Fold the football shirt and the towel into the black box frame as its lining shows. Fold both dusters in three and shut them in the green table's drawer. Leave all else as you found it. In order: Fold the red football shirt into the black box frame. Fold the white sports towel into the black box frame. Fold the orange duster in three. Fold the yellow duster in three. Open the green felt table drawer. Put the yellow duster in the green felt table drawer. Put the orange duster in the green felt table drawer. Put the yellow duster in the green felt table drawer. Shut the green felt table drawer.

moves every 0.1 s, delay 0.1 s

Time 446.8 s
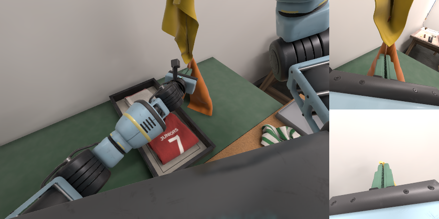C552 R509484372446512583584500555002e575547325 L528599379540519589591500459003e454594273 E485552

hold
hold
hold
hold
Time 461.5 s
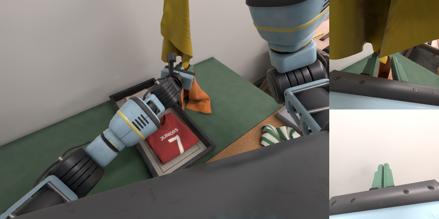C552 R511502374445511583583500555002e581563321 L525593379540518590592500460030e450594274 E485552

L500500500500500500494
hold
L501500500500500500496
hold
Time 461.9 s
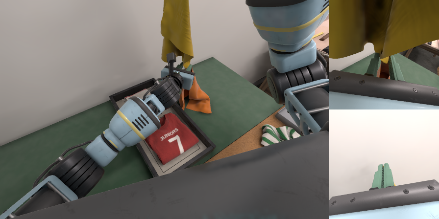C552 R511502374445511583583500555002e581563321 L525593379540518590592500460020e450594274 E485552

hold
L500500500500500500494
hold
L500500500500500500496
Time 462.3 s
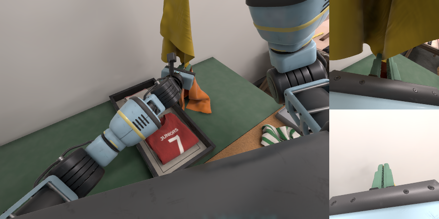C552 R511502374445511583583500555002e581563321 L525593379540518590592500460014e450594274 E485552

hold
L500500500500500500497
hold
L500500500500500500497
hold
L500500500500500500497
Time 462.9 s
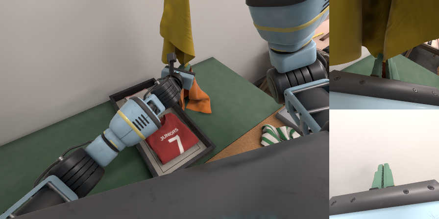C552 R511502374445511583583500555002e581563321 L525593379540518590592500460010e450594274 E485552

hold
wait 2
L500500500500500500514
hold
hold
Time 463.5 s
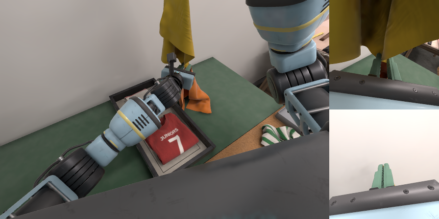C552 R511502374445511583583500555002e581563321 L525593379540518590592500460023e450594274 E485552

hold
L500500500500500500523
hold
hold
